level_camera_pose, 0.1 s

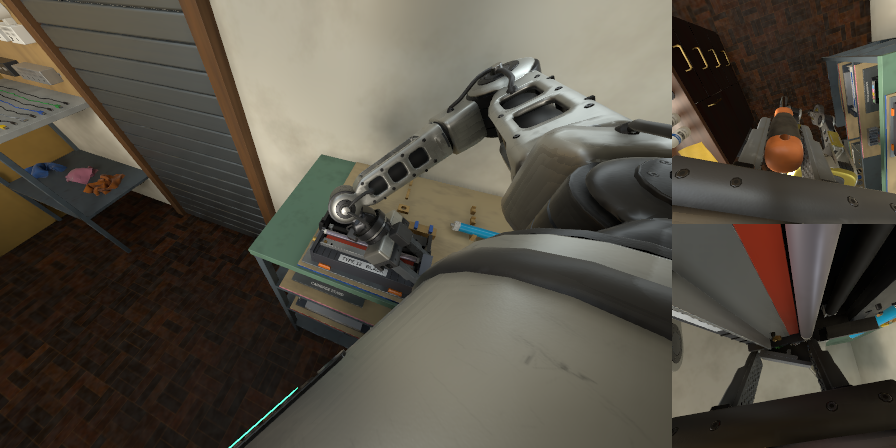R 175 419 221, 76 56 -33, 39 2 92, 54. L -378 131 7, 0 100 0, 79 0 61, 33. Base. Head -38 51. Camera 502, 0 78 63, 100 0 0
R544605305576556467539502592054 L405533252500600500579500561033 B500500500 E500500

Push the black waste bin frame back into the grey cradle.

R544604306576556468538501592045 L406533252500600500579500561000
